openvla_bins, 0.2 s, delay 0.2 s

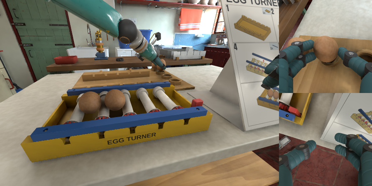R 214 -30 177, -9 67 74, 81 -38 45, 32, tips 0 -25 145, 12 24 147, -12 24 146. L 99 -140 561, 60 27 75, 45 66 -60, 37, tips 0 29 145, 12 -26 146, -12 -23 146. Base. Head 22 25. Camera 170, 0 -91 -42

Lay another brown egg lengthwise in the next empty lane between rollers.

128 128 128 128 128 128 65 128 128 128 128 128 128 128 128 128 119 129 99 106 88 142 44 128 127 128 128 129 128 128 129 128 128 128 128 128 128
